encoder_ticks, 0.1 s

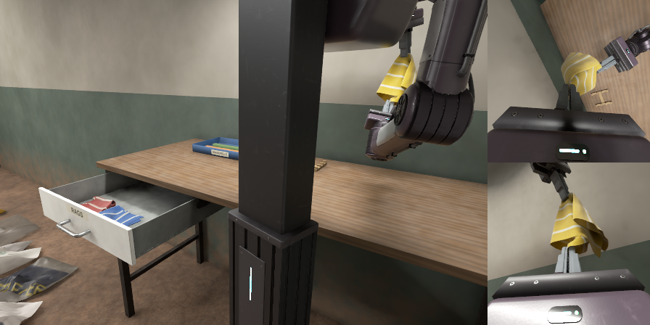R joints -13 1 -35 83 13 50 9, 464 34 1121, 80 31 51, 45 -87 -18, 2. L joints 124 19 -112 97 -68 17 64, 528 33 1283, 25 -7 -97, -93 25 -26, 3. Torso joints 944. Base. Camera -515 -378 1202, 62 73 -28, 76 -65 0
1901,2063,1646,2993,2195,2618,2153,2,3461,2259,768,3152,1276,2246,2780,3,944,0,0,2048

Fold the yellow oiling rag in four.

1865,2100,1627,3074,2218,2530,2094,0,3455,2263,761,3147,1282,2240,2771,0,944,0,0,2048
